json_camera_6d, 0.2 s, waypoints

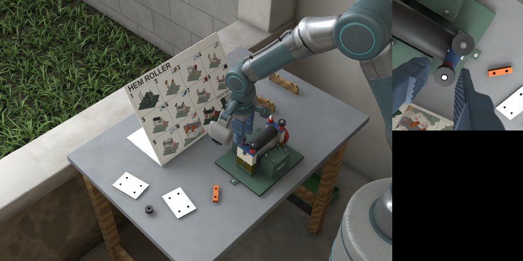R 134 27 1407, 3 70 72, -54 62 -57, 35. Base. Camera 1189, -3 -70 -72
{"arm": {"position": [0.134, 0.027, 1.407], "rotation": [0.840, 0.372, -0.396, -0.542, 0.615, -0.573], "gripper": 0.035}, "base": [0.000, 0.000, 0.000]}

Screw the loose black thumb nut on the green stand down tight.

{"arm": {"position": [0.141, 0.024, 1.401], "rotation": [0.999, 0.002, -0.044, -0.032, 0.718, -0.695], "gripper": 0.035}, "base": [0.000, 0.000, 0.000]}
